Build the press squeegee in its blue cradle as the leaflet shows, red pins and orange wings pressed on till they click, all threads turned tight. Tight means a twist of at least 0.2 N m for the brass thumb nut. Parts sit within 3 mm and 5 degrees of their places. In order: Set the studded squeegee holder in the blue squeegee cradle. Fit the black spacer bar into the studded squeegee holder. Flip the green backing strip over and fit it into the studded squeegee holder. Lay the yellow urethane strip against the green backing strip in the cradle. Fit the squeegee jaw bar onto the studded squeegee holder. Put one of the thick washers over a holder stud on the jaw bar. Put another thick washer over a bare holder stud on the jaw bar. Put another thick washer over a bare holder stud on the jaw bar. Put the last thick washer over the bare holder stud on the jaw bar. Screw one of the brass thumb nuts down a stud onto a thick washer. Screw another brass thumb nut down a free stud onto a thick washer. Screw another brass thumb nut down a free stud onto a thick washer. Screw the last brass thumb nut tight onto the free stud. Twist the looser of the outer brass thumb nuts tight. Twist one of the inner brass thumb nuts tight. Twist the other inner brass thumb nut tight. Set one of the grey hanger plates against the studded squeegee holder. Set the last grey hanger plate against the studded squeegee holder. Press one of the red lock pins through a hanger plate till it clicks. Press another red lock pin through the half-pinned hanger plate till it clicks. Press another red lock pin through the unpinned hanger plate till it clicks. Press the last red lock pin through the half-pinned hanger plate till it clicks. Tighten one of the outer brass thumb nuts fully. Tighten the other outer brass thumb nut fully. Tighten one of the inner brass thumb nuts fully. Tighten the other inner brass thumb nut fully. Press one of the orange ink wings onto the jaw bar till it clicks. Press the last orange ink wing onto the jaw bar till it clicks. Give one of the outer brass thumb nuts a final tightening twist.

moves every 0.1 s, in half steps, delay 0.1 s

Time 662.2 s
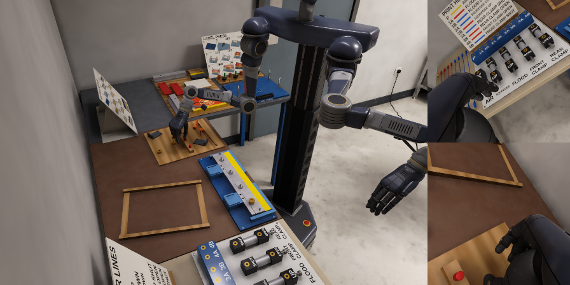C537 R457731571501600499442500418020t515522624i515571626m506543575r490540566l478540559e542702606 L634684421500600500591500541096t515512623i521394624m504394625r487393622l472396602e597631470

R442520573501504503500
R464528549
R484532522500502500500
R497522508
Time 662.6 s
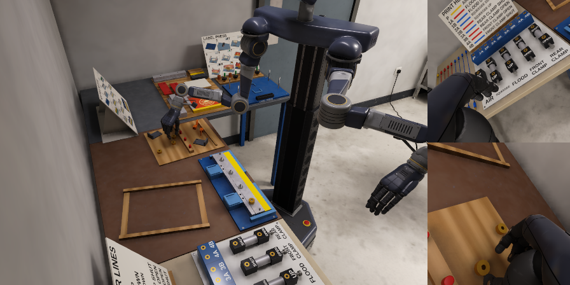C537 R446737584500600499440500420020t515522624i515571626m506543575r490540566l478540559e533700603 L633684422500600500591500541096t515512623i521394624m504394625r487393622l472396602e597631470

R501508503
hold
hold
hold
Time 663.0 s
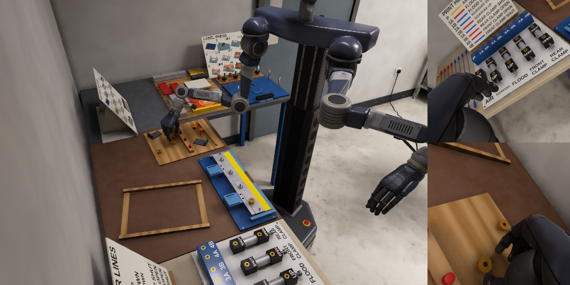C537 R445739585500600500440500420020t515522624i515571626m506543575r490540566l478540559e533700603 L634684421500600500591500542096t515512623i521394624m504394625r487393622l472396602e597631470

hold
R502500501
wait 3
R500512500
R501524498502500501500
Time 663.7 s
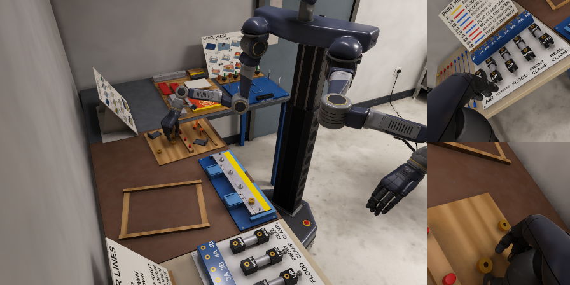C537 R445739584500600500440500420020t515522624i515571626m506543575r490540566l478540559e534700604 L634684421500600500591500541096t515512623i521394624m504394625r487393622l472396602e597631470

R503526499
R502522501
R501522503
R501520503
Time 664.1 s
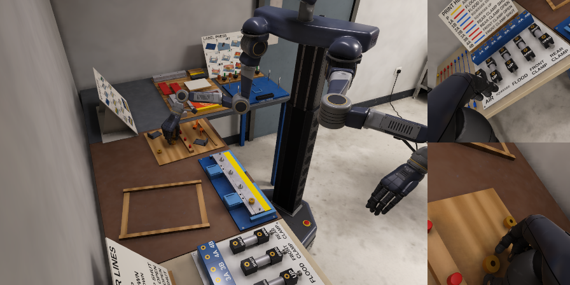C537 R446745584500600501440501420020t515522624i515571626m506543575r490540566l478540559e534700604 L634684421500600500591500541096t515512623i521394624m504394625r487393622l472396602e597631470

hold
hold
Rt500504500i500495500
Rt500505500
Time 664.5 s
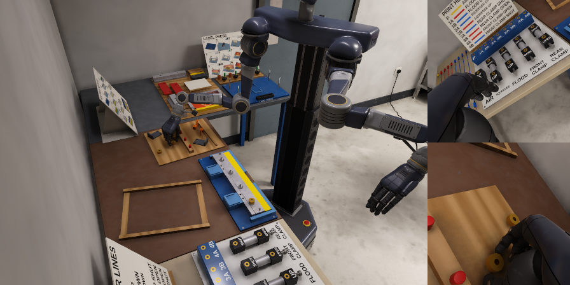C537 R446747584500600501440500420020t515522624i515571626m506543575r490540566l478540559e535701604 L634684421500600500591500541096t515512623i521394624m504394625r487393622l472396602e597631470

Rt500505500i500494500
Rt500504500i500494500
R499500502t500504500i500494500
Rt500504500i500496500
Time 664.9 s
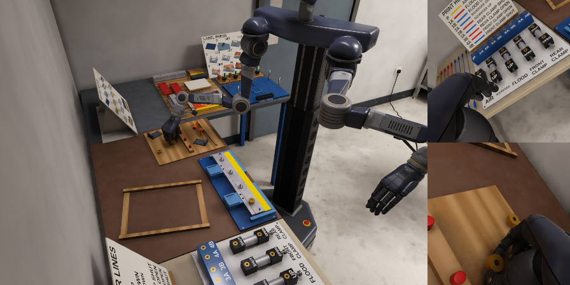C537 R446747584500600501440501420011t515528624i515565626m506543574r490540566l478540559e535701604 L634684421500600500591500541096t515512623i521394624m504394625r487393622l472396602e597631470

Rt500503499i500496498m500500499
Rt500507498i501492497m500500497r500500498l501500498
Rt501511497i502488496r500500497
Rm500500497l501500497
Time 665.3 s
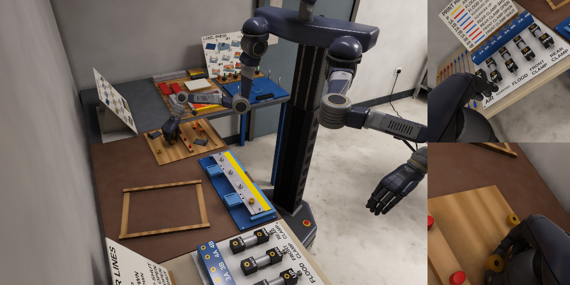C537 R446747584500600501440501420010t515528624i515563625m506543574r490540566l479540559e535700604 L634684421500600500591500541096t515512623i521394624m504394625r487393622l472396602e597631470

Rt501512497m500500497r500500497
Rm500500497r500500497l500500498
Rm500500497l500500498
R501496503m500500497r500500497l500500498
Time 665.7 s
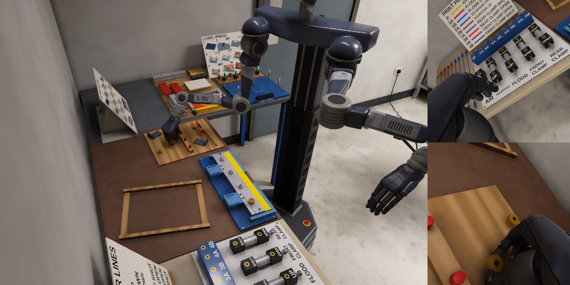C537 R446747584500600501440501420009t515528624i515562625m506544570r491540562l479540556e535700604 L634684421500600500591500541096t515512623i521394624m504394625r487393622l472396602e597631470

R502482501
R505466498m500500497r500500497l500501498
R519458481
R537458462m500500497r499501498l500501498
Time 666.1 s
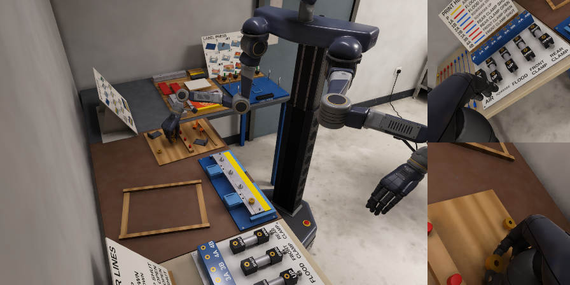C537 R446742583500600501440500420010t515528624i515562625m507544566r491540559l479540553e535701604 L634684421500600500591500541096t515512623i521394624m504394625r487393622l472396602e597631470

R554460443
R569464427
R578468419m500501499r500501499l500501499
R581472416
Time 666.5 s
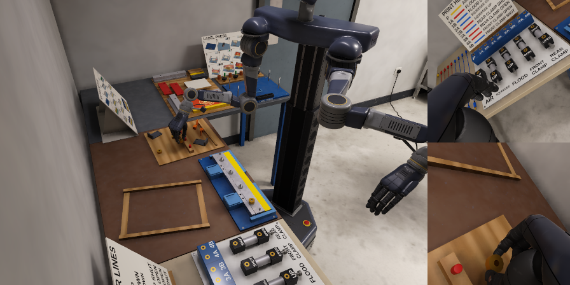C537 R459734569500600501440501420010t515528624i515562625m507544564r490541557l478541552e543702607 L634684421500600500591500541096t515512623i521394624m504394625r487393622l472396602e597631470

R580476414
R580480414498500499500r500502499
R580482414
R581484414
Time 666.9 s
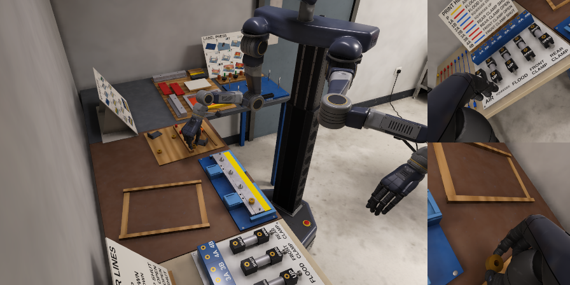C537 R477729550500600501440500420010t515528624i515562625m507545563r490542556l478542551e551702613 L634684421500600500591500542096t515512623i521394624m504394625r487393622l472396602e597631470

R581486414
R582488413
R580488412
R580490414
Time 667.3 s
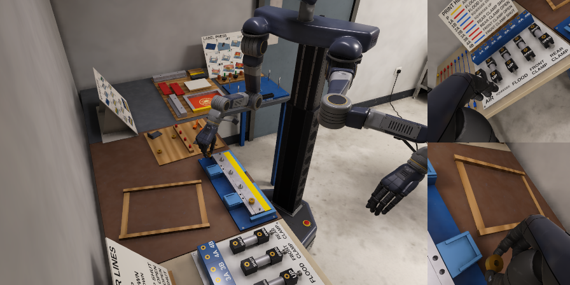C537 R495726530500600501440500420010t515529624i515562625m507545563r490543556l478542551e549702614 L634684421500600500591500541096t515512623i521394624m504394625r487393622l472396602e597631470

R581494414
R581498414
R581502414
R578506417498500499500
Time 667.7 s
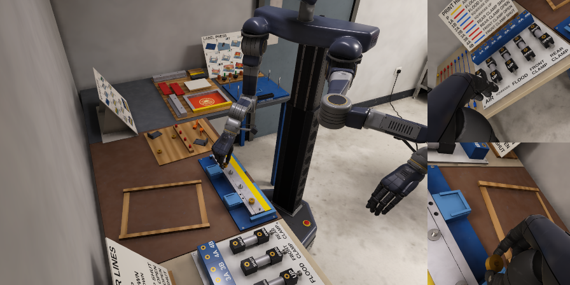C537 R513725510500600501440500420010t515529624i515562625m507545563r490543556l478542551e543702605 L634684421500600500591500541096t515512623i521394624m504394625r487393622l472396602e597631470

R568516429
R554524445
R532532469
R512532491
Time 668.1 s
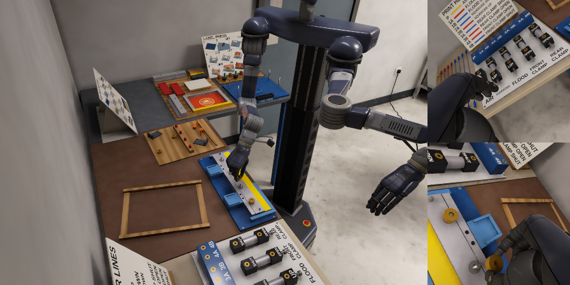C537 R527729495500600500440500420010t515529624i515562625m507545563r490543556l478542551e541699593 L634684421500600500591500542096t515512623i521394624m504394625r487393622l472396602e597631470

R501520503
R499506504
hold
hold
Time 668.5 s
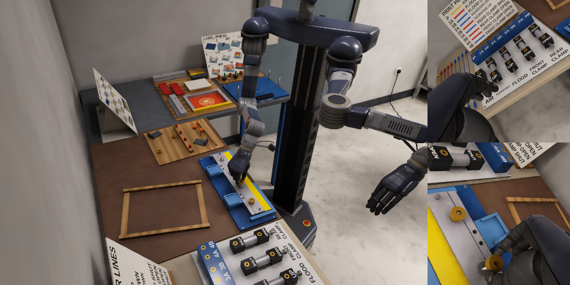C537 R528733495500600500440500420010t515529624i515562625m507545563r490543556l478542551e541699593 L634684421500600500591500541096t515512623i521394624m504394625r487393622l472396602e597631470

hold
R501502504
R502506507
R502508505
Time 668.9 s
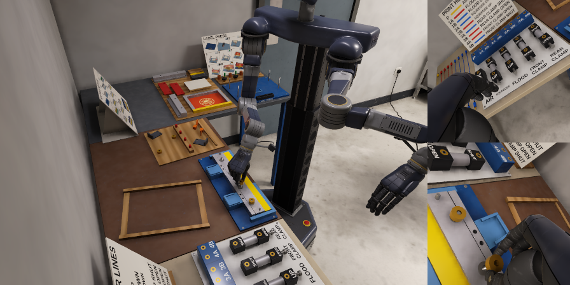C537 R528734495500600500440500420010t515529624i515562625m507545563r490543556l478542551e541700594 L634684421500600500591500541096t515512623i521394624m504394625r487393622l472396602e597631470

R501510503
R499510502
R499510504
hold
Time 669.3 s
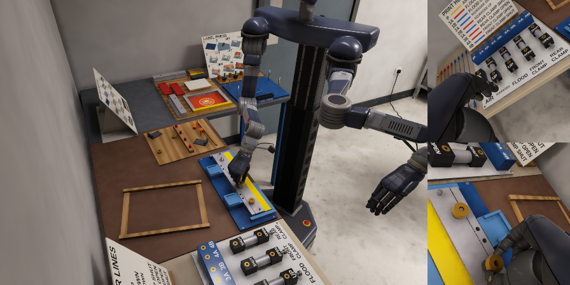C537 R528736495500600500440500420010t515529624i515562625m507545563r490543556l478542551e541700594 L634684421500600500591500541096t515512623i521394624m504394625r487393622l472396602e597631470

hold
R499498502
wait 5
R499496504
hold
hold
Rt500510497i501491498
R499498502t500504499i500496499
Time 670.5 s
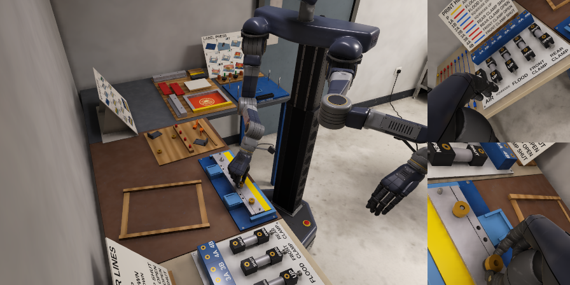C537 R528737495500600500440500420010t515529624i515563625m507545563r490543556l478542551e541700595 L634684421500600500591500541096t515512623i521394624m504394625r487393622l472396602e597631470

Rt500499500i500501500
Rt500498500i500502500
Rt500497500i500503500
Rt500497500i500504500
hold
Rt500499500i500503500m500499504r500499502l500499501
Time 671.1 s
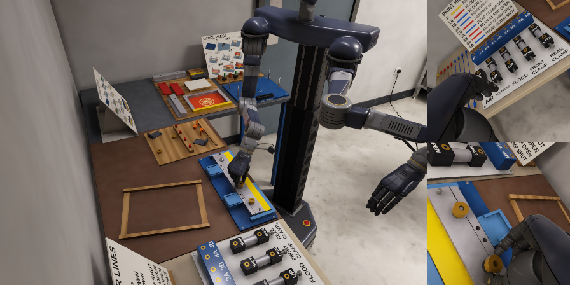C537 R528737495500600500440500420015t515525624i515566625m507545563r490543556l478542551e541700594 L634684421500600500591500541096t515512623i521394624m504394625r487393622l472396602e597631470

Rm500500506r500498506l501498505
R501498490m500500506r500499505l500499504
R502498471501500498500m500500503r500499503l501498504
R496500464t500501500m500500502r500500502l501498503
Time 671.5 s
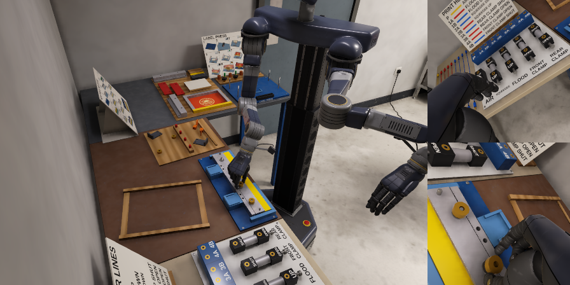C537 R528737494500600500440500420018t515523624i515569626m507544568r490541560l479540555e541700593 L634684421500600500591500541096t515512623i521394624m504394625r487393622l472396602e597631470

R484498467m500500502r500500502l501499503
R469498478t500509499r500500502
R457500491t498510499m499500502r500500502
R460500516t495510499m499500502l500500501
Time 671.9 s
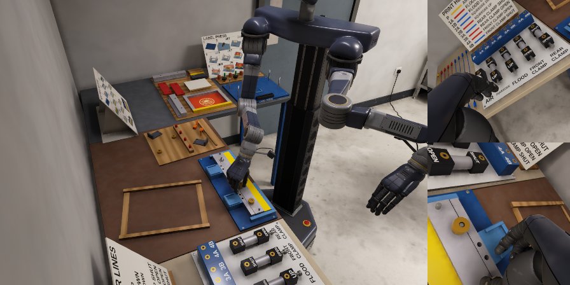C537 R526737487501600500440501420023t519519625i515569626m507544571r490541563l479539558e539697587 L634684421500600500591500542096t515512623i521394624m504394625r487393622l472396602e597631470

R478500539t493505499m500500502r500500502
R501500545t495501500r500499501
R518500538t496496500m500500501
R531500521t499495501
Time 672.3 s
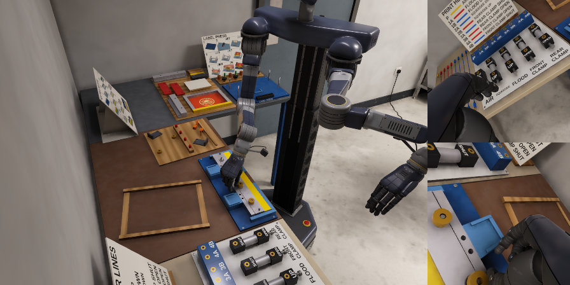C537 R521737492501600500440501420010t514531623i515569626m506544573r490541565l479539559e539699591 L633684421500600500591500541096t515512623i521394624m504394625r487393622l472396602e597631470

R536500506t501495501
R530500487t503495501
R520500473
R501498466t506500500
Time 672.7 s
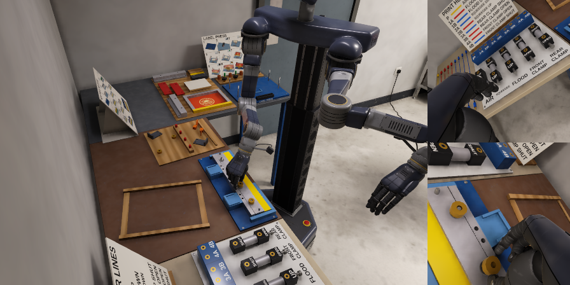C537 R527737494501600501440501420018t510523624i515569626m506544573r490540565l479539559e541699593 L634684421500600500591500541096t515512623i521394624m504394625r487393622l472396602e597631470

R484496469
R468496476t504507499
R457498489t500509499
R461500514t497510499
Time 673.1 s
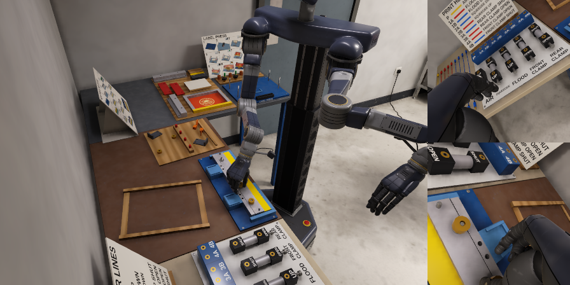C537 R526737487501600501440501420024t520517625i515569626m506544573r490540565l479539559e539697587 L634684421500600500591500542096t515512623i521394624m504394625r487393622l472396602e597631470

R474500537t493507499
R496500545t492501499
R515502541t492495500
R530504528t494491502
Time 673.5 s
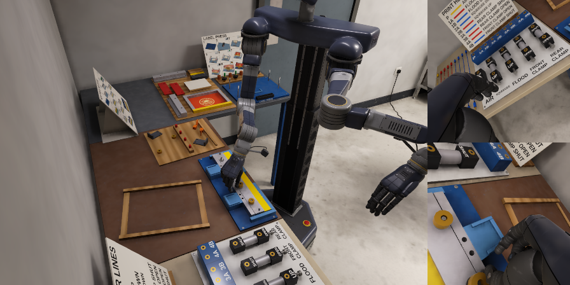C537 R521737490501600500440500420008t519533623i515569626m506544573r490540565l479539559e539699591 L634684421500600501591500541096t515512623i521394624m504394625r487393622l472396602e597631470

R538504512t498488503
R533502491t501488503
R520500473t505493501
R501498466t505497500
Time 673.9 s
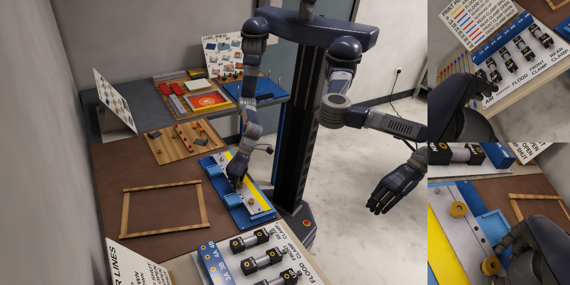C537 R527737494501600500440501420019t510523624i515569626m506544573r490540565l479539559e541699593 L634684422500600500591500541096t515512623i521394624m504394625r487393622l472396602e597631470

R485498469t505502500
R469498480t503505500
R456498493t500509500
R460500516t496511499
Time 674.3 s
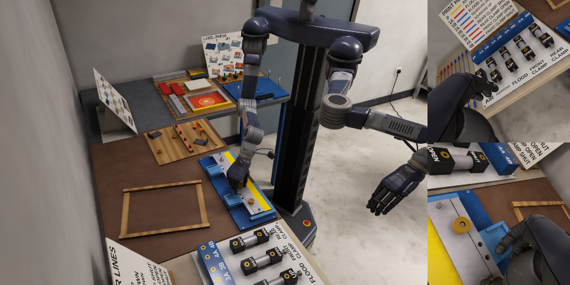C537 R526737487501600500440501420027t519515625i515569626m506544573r490540565l479539559e539697587 L634684421500600501591500542096t515512623i521394624m504394625r487393622l472396602e597631470

R474500537t491510499
R496502547t489503499
R514504543t491496500
R530504530t494492501
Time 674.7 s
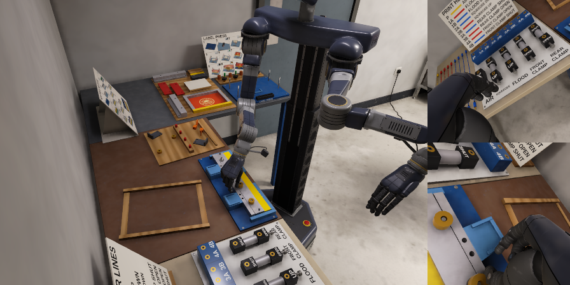C537 R521737491501600500440500420008t517533623i515569626m506544573r490540565l479539559e539699591 L633684421500600501591500541096t515512623i521394624m504394625r487393622l472396602e597631470

R540502512t498490502
R533500491t501492501
R520500473t504495501
R501500468t505499500
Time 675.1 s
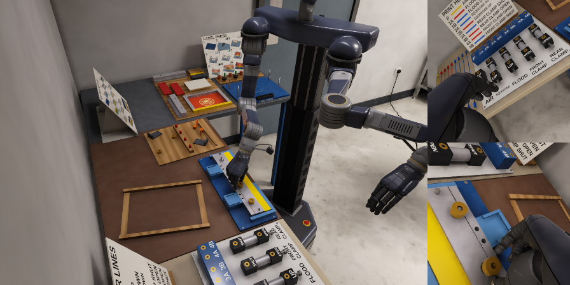C537 R527737494501600500440501420019t509523624i515569626m506544573r490540565l479539559e541699593 L634684422500600500591500541096t515512623i521394624m504394625r487393622l472396602e597631470

R485498469t507503500
R469498478t506508500
R457498491t502511499
R460500516t498512499
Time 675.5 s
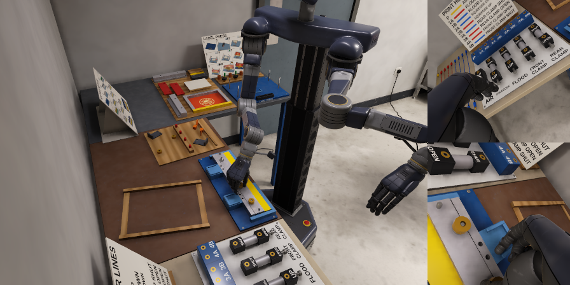C537 R526738487501600500440501420026t519515625i515569626m506544573r490540565l479539559e539697587 L634684421500600500591500542096t515512623i521394624m504394625r487393622l472396602e597631470

R473500539t493509499
R496502547t491503499
R514504543t492497500
R532504530t494493501
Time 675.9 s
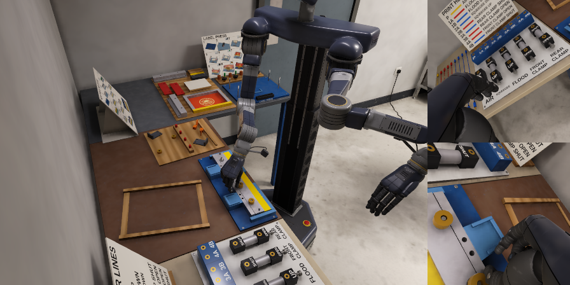C537 R521737491501600500440500420007t518534622i515569626m506544573r490540565l479539559e539699591 L633684421500600501591500541096t515512623i521394624m504394625r487393622l472396602e597631470

R543502517t497489502
R535502510t501489503
Rt505492502
Rt504497501
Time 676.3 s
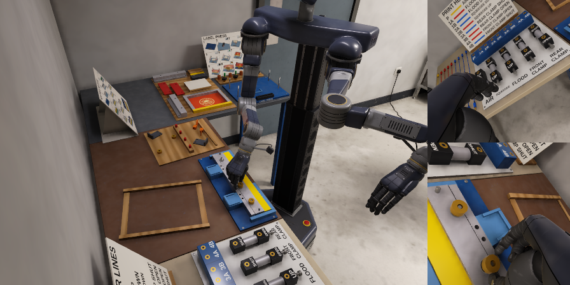C537 R527737495501600500440500420016t510525624i515569626m506544573r490540565l479539559e541700595 L634684422500600500591500541096t515512623i521394624m504394625r487393622l472396602e597631470

Rt503501500m500500501r500500501
Rl500500501
hold
hold
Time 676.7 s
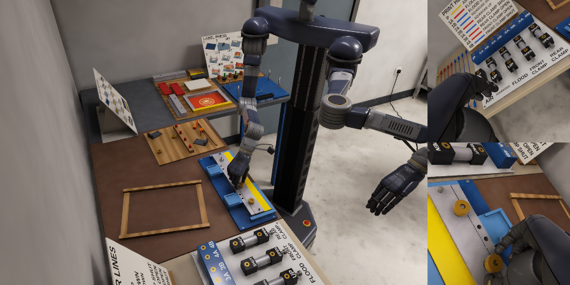C537 R527738495501600500440501420018t515523625i515569626m506544574r490540566l479539559e541700595 L634684421500600500591500542096t515512623i521394624m504394625r487393622l472396602e597631470

hold
R501500503
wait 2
R514502507499500502500
R522504514
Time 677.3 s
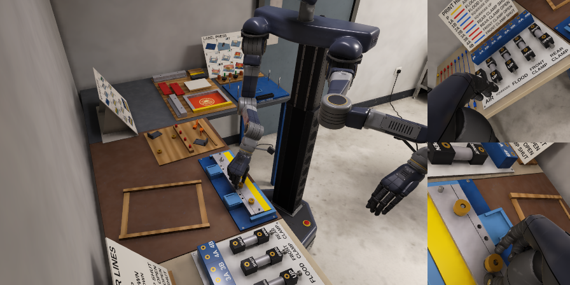C537 R528738495501600500440501420018t515524625i515569626m506544574r490540566l479539560e541700595 L634684421500600500591500541096t515512623i521394624m504394625r487393622l472396602e597631470

R499502525
R475500529
R469502504i500494499
R483500471i500494499
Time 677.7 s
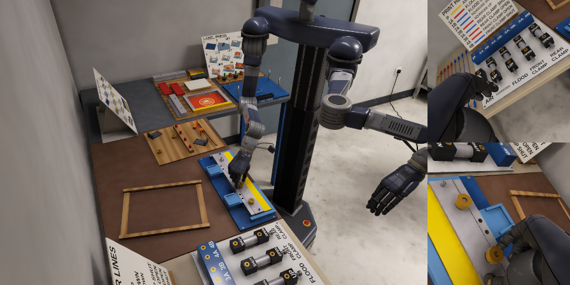C537 R527738499500600500440500420020t515524625i515573626m506544574r490540566l479539560e542701599 L634684421500600501591500542096t515512623i521394624m504394625r487393622l472396602e597631470

R507498456i500499500
R531498466
R534498501
R517498536t503506499
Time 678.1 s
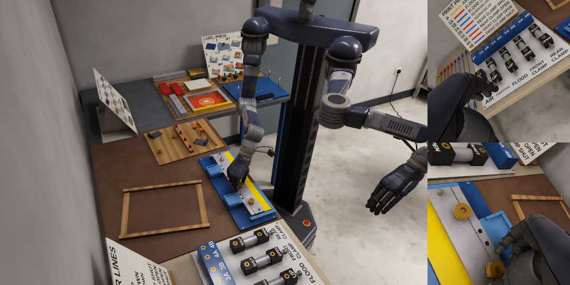C537 R528739492500600501440500420022t513520625i515569625m506544574r490540566l479539560e541699591 L633684421500600500591500541096t515512623i521394624m504394625r487393622l472396602e597631470

R491500550t501502500
R466498541
R466500507
R484500469i500495499
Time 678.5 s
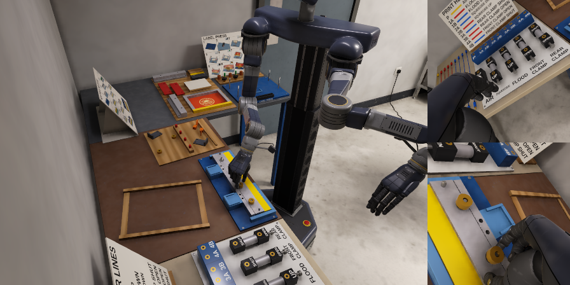C537 R527738499500600500440500420019t515525624i515573626m506544574r490540566l479539560e542701599 L634684421500600501591500542096t515512623i521394624m504394625r487393622l472396602e597631470

R510498455
R534500465i499500500
R534498499
R517498536t503505499
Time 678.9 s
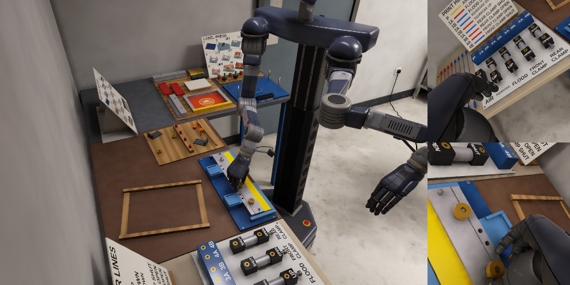C537 R528739492500600501440501420021t513520625i515569625m506544574r490540566l479539560e541699591 L634684421500600500591500541096t515512623i521394624m504394625r487393622l472396602e597631470

R490500552
R466498541
R466500507t499499500i500495499
R484500469t500499500i501495499
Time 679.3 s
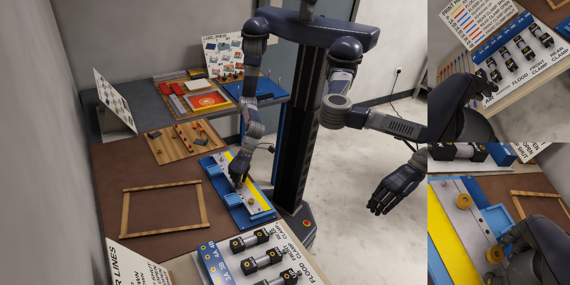C537 R529738498500600500440500420019t515525624i515575626m506544574r490540566l479539560e542701599 L634684421500600501591500542096t515512623i521394624m504394625r487393622l472396602e597631470

R510498455
R534500465i500499500
R534498499
R517498536t503505500
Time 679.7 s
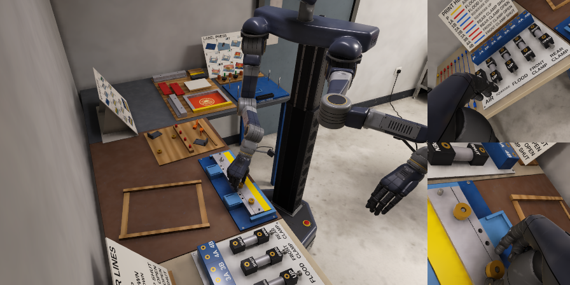C537 R528739492500600501440501420021t513520624i515569625m506544574r490540566l479539560e541699591 L634684421500600500591500541096t515512623i521394624m504394625r487393622l472396602e597631470

R490498552t501502500
R466498541t500501500
R466502507
R484500469i500495499
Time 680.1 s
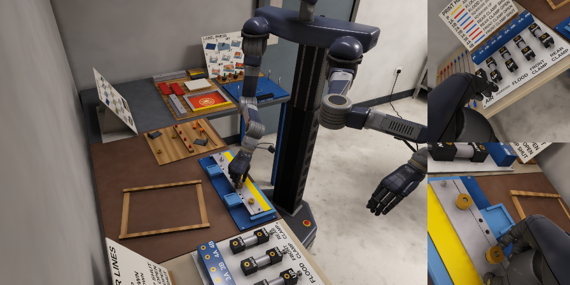C537 R527739499500600500440500420019t516525624i515573626m506544574r490540566l479539560e542701599 L634684421500600500591500542096t515512623i521394624m504394625r487393622l472396602e597631470

R510498455i500499500
R534500465
R534498499
R517496536t503505500
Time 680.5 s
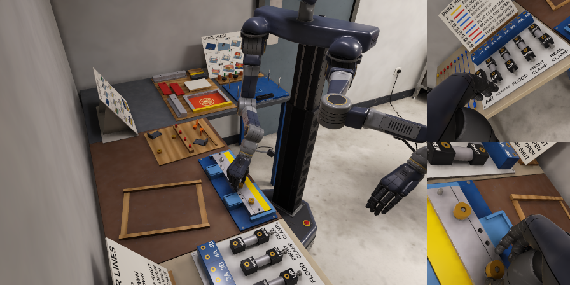C537 R528739492500600501440501420022t513520625i515570625m506544574r490540566l479539560e541699591 L634684421500600500591500541096t515512623i521394624m504394625r487393622l472396602e597631470

R490498552t501501500
R466498541
R466502507
R484500469i500495499
